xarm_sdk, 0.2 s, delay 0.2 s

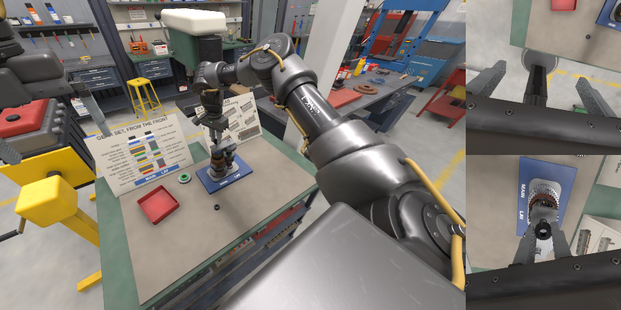R 653 -330 257, 0 0 -100, 93 37 0, 24. L 455 55 554, 0 0 -100, 0 -100 0, 110. Base. Head -35 43. Camera 119 -49 724, 60 -42 -68, -57 -82 0
right.set_servo_cartesian([652.6, -330.5, 257.3, -179.8, 0.0, 111.4])
right.set_gripper_position(185)
left.set_servo_cartesian([455.2, 55.2, 554.4, -180.0, 0.1, 0.0])
left.set_gripper_position(850)
base.move(0.0, 0.0, 0.0)
head.move(-35.0, 42.9)

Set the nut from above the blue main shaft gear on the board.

right.set_servo_cartesian([603.2, -314.4, 279.2, -179.9, 0.0, 88.0])
right.set_gripper_position(0)
left.set_servo_cartesian([454.0, 55.9, 554.7, -180.0, 0.0, 0.0])
